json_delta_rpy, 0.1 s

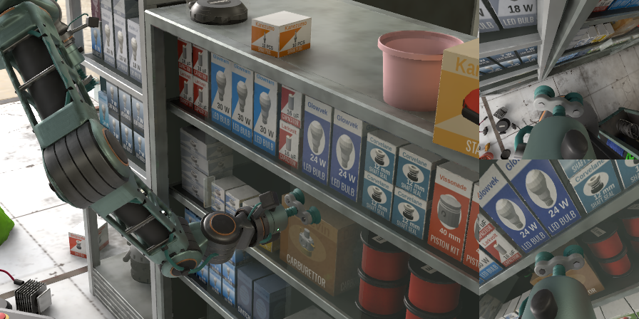R 424 -583 758, 99 -17 1, -15 -93 -34, 0. L 418 54 814, 29 -45 -84, -70 -70 13, 40. Camera -546 -1381 1427, 64 64 -42, 71 -71 1

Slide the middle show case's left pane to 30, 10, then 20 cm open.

{"right": {"position": {"x": 1.5, "y": 0.4, "z": 0.0}}, "left": {"position": {"x": 0.0, "y": 0.1, "z": 0.0}}}
